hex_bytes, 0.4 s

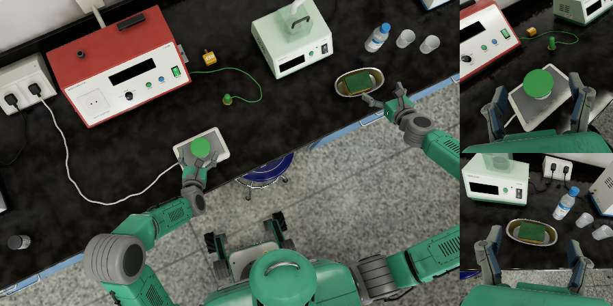R 491 1224 450, -25 55 79, 95 0 30, 105. L -116 1251 243, 6 54 84, 100 0 -7, 100. Base. Camera 1389, -1 98 19, 100 1 0

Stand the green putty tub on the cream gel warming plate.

8027FD7FB8008008001929377FC49A800800800244800800800
